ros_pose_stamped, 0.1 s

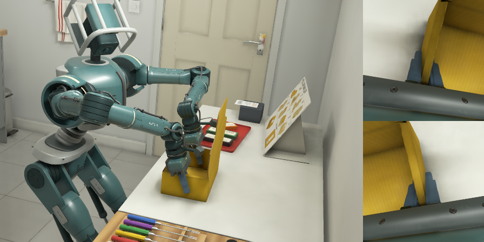R 496 -169 837, 34 5 -94, 14 -99 0, 8. L 463 68 837, 34 5 -94, 14 -99 0, 9. Base. Camera 930 -1521 1609, -31 88 -35, 93 36 9
right_pose: {position: {x: 0.4965, y: -0.1693, z: 0.8375}, orientation: {x: -0.982, y: -0.069, z: -0.175, w: 0.012}}
right_gripper: {position: 0.0083}
left_pose: {position: {x: 0.4628, y: 0.0683, z: 0.8369}, orientation: {x: -0.982, y: -0.071, z: -0.173, w: 0.014}}
left_gripper: {position: 0.0086}
base: {forward: 0.0000, left: 0.0000, turn_left: 0.000}

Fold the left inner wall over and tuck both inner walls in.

right_pose: {position: {x: 0.4958, y: -0.1692, z: 0.8347}, orientation: {x: -0.983, y: -0.068, z: -0.169, w: 0.015}}
right_gripper: {position: 0.0006}
left_pose: {position: {x: 0.4642, y: 0.0684, z: 0.8350}, orientation: {x: -0.982, y: -0.073, z: -0.173, w: 0.020}}
left_gripper: {position: 0.0011}
